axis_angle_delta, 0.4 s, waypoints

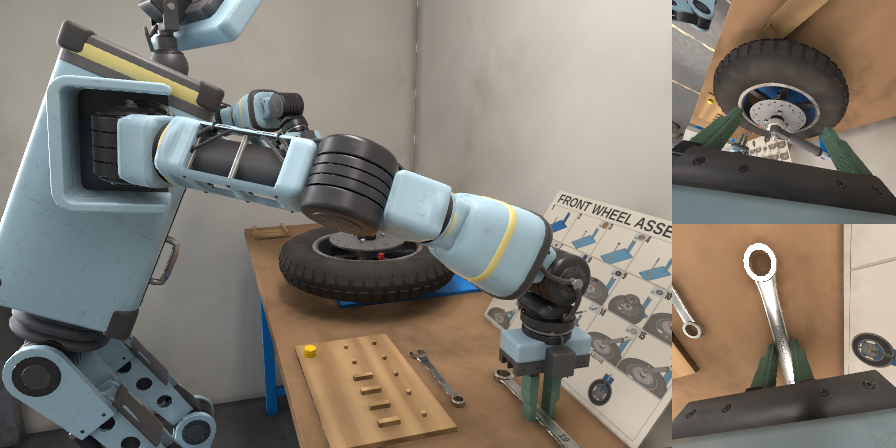R 595 -475 12, 0 0 -100, 100 -7 0, 19. L 427 218 260, 24 -44 -86, 88 48 0, 110. Base. Camera 158 -994 449, 25 94 -25, 97 -26 -2

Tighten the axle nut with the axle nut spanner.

right position: -0.1 0.9 1.6; rotation: 0.00 0.00 1.00 4.9; gripper: 0.0
left position: 0.0 0.0 0.0
base: 0.0 0.0 0.0
